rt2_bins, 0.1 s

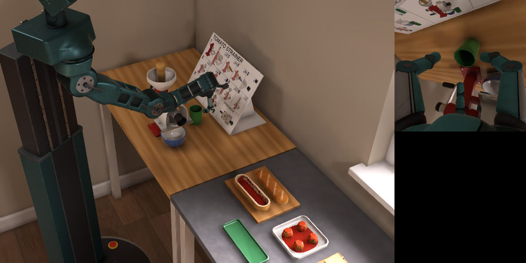R 161 584 978, -41 10 -91, 22 -95 -21, 87, tips 0 -52 153, 45 26 152, -45 26 153. Base. Camera 1172 -993 2335, -42 65 -63, 84 54 0

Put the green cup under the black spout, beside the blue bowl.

0 128 128 120 129 128 128 105 128 128 128 128 128 128 128 128 128 128 128 128
